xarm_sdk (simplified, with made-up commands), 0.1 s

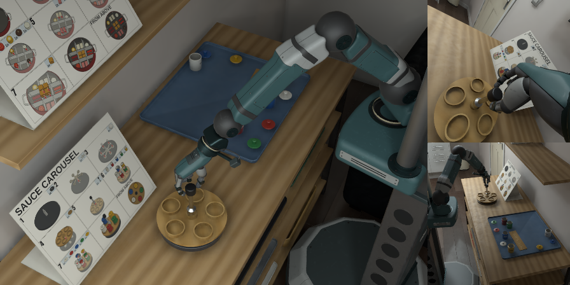R 398 532 172, 0 0 -100, 55 83 0, 20, tips 8 22 124, 21 70 125, 7 44 70. Base. Camera -294 1330 1473, 42 -55 -73, -79 -61 0
arm.set_servo_cartesian([398.0, 532.4, 171.6, -179.8, 0.1, 146.3])
arm.set_gripper_position(179)
arm.move_thumb(7.9, 21.9, 124.5)
arm.move_index(21.3, 70.2, 125.2)
arm.move_middle(6.9, 43.9, 69.9)
base.move(0.0, 0.0, 0.0)

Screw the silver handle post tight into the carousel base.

arm.set_servo_cartesian([398.2, 532.4, 171.6, -179.8, 0.1, 146.3])
arm.set_gripper_position(74)
arm.move_thumb(-4.1, 30.9, 124.5)
arm.move_index(33.3, 62.2, 125.2)
arm.move_middle(6.9, 43.9, 69.2)
